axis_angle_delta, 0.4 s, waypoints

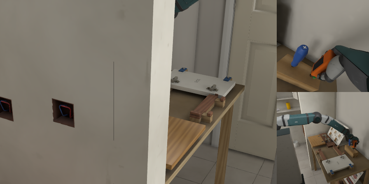R 62 -773 160, 8 -9 -99, -13 -99 8, 34, tips 5 19 123, 24 67 125, 7 71 126. Base. Camera 1769 135 825, -81 -43 -41, -48 88 2

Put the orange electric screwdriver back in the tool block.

position: -0.2 0.1 0.1; rotation: 0.16 0.89 -0.42 0.3; gripper: 3.1; thumb: 0.0 -0.1 0.0; index: 0.0 0.1 0.0; middle: 0.0 0.1 0.0
base: 0.0 0.0 0.0
